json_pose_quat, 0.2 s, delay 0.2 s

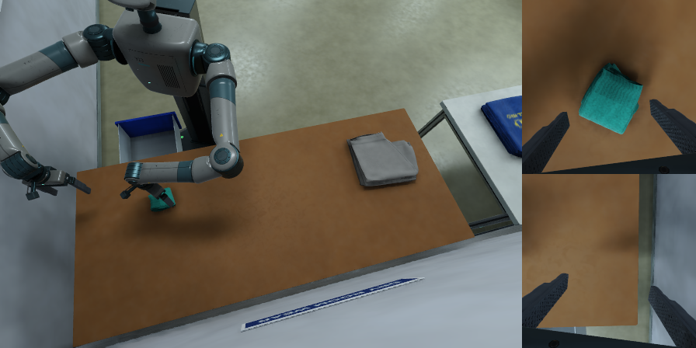R 637 -276 983, 0 0 -100, 24 -97 0, 124. L 564 51 895, 0 0 -100, -42 -91 0, 124. Base. Camera 847 528 2034, -39 -4 -92, -18 98 4
{"right": {"position": [0.637, -0.276, 0.983], "rotation": [0.001, -0.992, -0.123, 0.001], "gripper": 0.124}, "left": {"position": [0.564, 0.051, 0.895], "rotation": [0.001, -0.977, 0.213, 0.000], "gripper": 0.124}, "base": [0.000, 0.000, 0.000]}

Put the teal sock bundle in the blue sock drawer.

{"left": {"position": [0.563, 0.050, 0.889], "rotation": [0.002, -0.930, 0.368, 0.001]}}
